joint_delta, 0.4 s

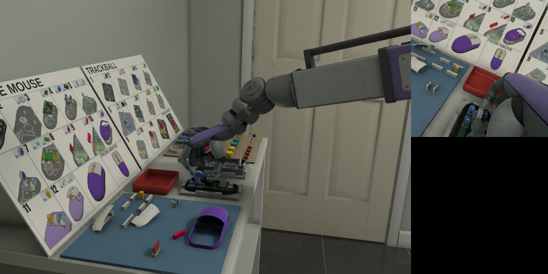R joints 6 75 148 38 -48 -34, 749 37 32, -5 31 -95, 97 24 3, 2, tips 18 31 104, 18 64 105, 7 33 70, -8 29 64, -17 31 56. Torso joints 698. Base. Camera 338 726 371, 48 -83 -29, -87 -50 1

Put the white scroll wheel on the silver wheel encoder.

R500497501502503497498t501504498i500496498m500500500r500500499l501500500 B500500500
